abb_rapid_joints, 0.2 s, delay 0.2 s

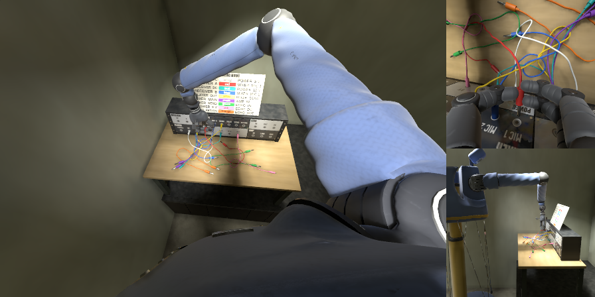R joints 97 17 -123 86 -71 7 90, 811 -127 138, -5 -21 -98, 38 90 -22, 4, tips 0 -15 158, 15 9 159, -15 14 160. Torso joints 909. Head -19 53. Camera 128 -10 858, 57 -20 -80, -32 -95 1
MoveAbsJ [96.7,17.4,-123.4,85.6,-71.2,6.6,89.9], vmax, fine, tool0;
g_MoveTo 3.8;
Set_thumb [0.0,-14.8,157.8];
Set_index [15.2,9.2,158.7];
Set_middle [-15.2,13.7,159.8];
Set_torso [909.4];
Set_head [-18.9,53.0];

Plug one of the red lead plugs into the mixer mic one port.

MoveAbsJ [96.3,17.7,-123.3,83.8,-71.2,8.0,88.7], vmax, fine, tool0;
g_MoveTo 0.0;
Set_thumb [0.0,3.5,145.6];
Set_index [15.2,-5.9,149.9];
Set_middle [-15.2,-2.4,150.5];
Set_head [-18.8,52.9];
